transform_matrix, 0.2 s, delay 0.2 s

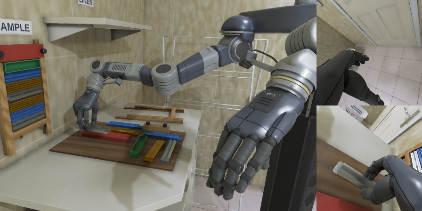R 589 -437 82, 0 1 -100, 78 63 1, 27, tips 15 24 124, 24 66 125, 6 66 125, -10 41 58, -21 40 53. L 522 218 221, 0 0 -100, -100 0 0, 96, tips 15 12 123, 21 -106 124, 4 -106 125, -13 -107 122, -28 -104 102. Base. Camera 817 430 426, -51 -81 -28, -85 52 4
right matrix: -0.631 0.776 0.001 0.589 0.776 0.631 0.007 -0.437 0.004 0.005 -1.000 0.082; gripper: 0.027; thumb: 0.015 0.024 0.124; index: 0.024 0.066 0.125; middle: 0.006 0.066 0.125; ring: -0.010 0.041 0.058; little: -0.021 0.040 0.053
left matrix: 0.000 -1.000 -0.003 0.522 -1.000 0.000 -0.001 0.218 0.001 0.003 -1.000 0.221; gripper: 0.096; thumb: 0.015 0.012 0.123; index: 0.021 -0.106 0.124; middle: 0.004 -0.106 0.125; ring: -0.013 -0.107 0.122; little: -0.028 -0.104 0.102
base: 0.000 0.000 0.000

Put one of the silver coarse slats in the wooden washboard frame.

right matrix: -0.381 0.925 0.005 0.524 0.925 0.381 0.006 -0.504 0.003 0.007 -1.000 0.098; gripper: 0.012; thumb: 0.017 0.042 0.120; index: 0.023 0.056 0.123; middle: 0.006 0.058 0.122; ring: -0.011 0.042 0.057; little: -0.021 0.041 0.052
left matrix: 0.000 -1.000 -0.002 0.522 -1.000 0.000 -0.001 0.218 0.001 0.002 -1.000 0.221
